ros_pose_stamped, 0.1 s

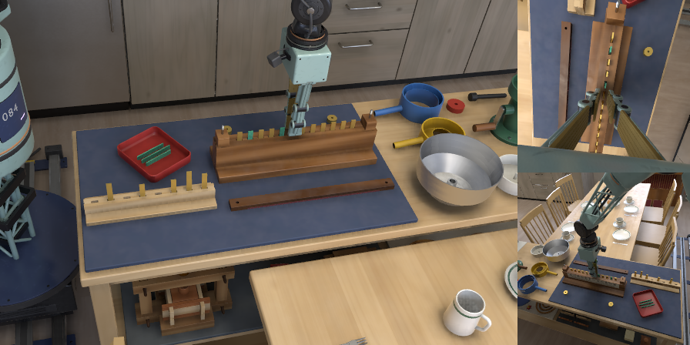R 856 118 131, 0 0 -100, -50 87 0, 18. Base. Camera 1019 -1042 1081, -14 70 -69, 96 27 8
pose: {position: {x: 0.8559, y: 0.1179, z: 0.1306}, orientation: {x: -0.260, y: 0.966, z: 0.001, w: 0.000}}
gripper: {position: 0.0180}
base: {forward: 0.0000, left: 0.0000, turn_left: 0.000}

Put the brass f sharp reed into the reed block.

pose: {position: {x: 0.8493, y: 0.1144, z: 0.1561}, orientation: {x: -0.260, y: 0.966, z: 0.001, w: 0.000}}
base: {forward: 0.0000, left: 0.0001, turn_left: 0.000}
